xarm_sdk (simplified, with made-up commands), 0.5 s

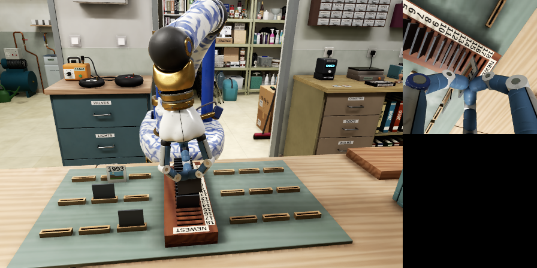R 589 0 124, 6 12 -99, 100 -3 6, 1, tips 0 -11 132, 5 4 132, -7 4 132. Base. Camera 1072 -52 414, -92 15 -37, 15 99 2
arm.set_servo_cartesian([589.5, 0.4, 123.8, 176.7, -7.1, 88.7])
arm.set_gripper_position(7)
arm.move_thumb(0.0, -10.8, 132.4)
arm.move_index(5.5, 4.3, 131.9)
arm.move_middle(-6.7, 4.2, 132.4)
base.move(0.0, 0.0, 0.0)

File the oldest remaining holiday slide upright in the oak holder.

arm.set_servo_cartesian([591.1, -1.2, 93.2, 176.3, -7.0, 88.7])
arm.set_gripper_position(0)
arm.move_thumb(0.0, -4.1, 128.0)
arm.move_index(-3.2, -1.7, 125.0)
arm.move_middle(1.4, -0.6, 125.5)
